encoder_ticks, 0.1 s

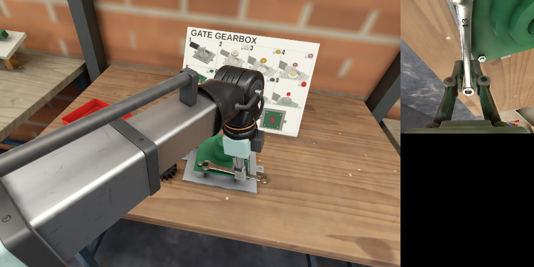R joints 1 89 96 96 -11 -83 -105, 726 -52 84, 11 -19 -98, 96 26 6, 12. Torso joints 682. Base. Camera 384 -172 512, 59 44 -68, 64 -76 6
2057,3066,96,96,1925,1103,858,12,682,0,0,2048

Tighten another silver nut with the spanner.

2054,3066,97,97,1931,1095,857,0,682,0,0,2048
